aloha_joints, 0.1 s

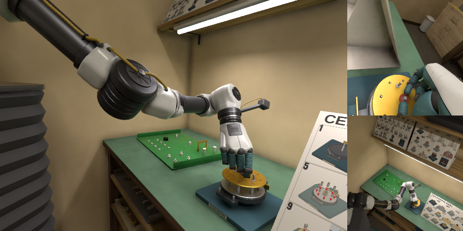R joints 16 44 61 15 -110 145, 270 -659 81, 3 -14 -99, -97 -25 0, 7, tips 18 31 107, 18 61 109, 7 45 64, -10 42 57, -22 41 52. Torso joints 426. Base. Camera -239 -648 323, 92 34 -19, 36 -93 4
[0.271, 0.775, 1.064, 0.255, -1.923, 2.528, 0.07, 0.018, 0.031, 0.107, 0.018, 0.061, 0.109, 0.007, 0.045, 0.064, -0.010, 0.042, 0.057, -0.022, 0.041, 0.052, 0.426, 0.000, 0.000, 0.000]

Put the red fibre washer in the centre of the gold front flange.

[0.278, 0.767, 1.042, 0.245, -1.906, 2.524, 0.00, 0.017, 0.034, 0.105, 0.019, 0.055, 0.106, 0.007, 0.045, 0.064, -0.011, 0.042, 0.057, -0.021, 0.040, 0.052, 0.426, 0.000, 0.000, 0.000]
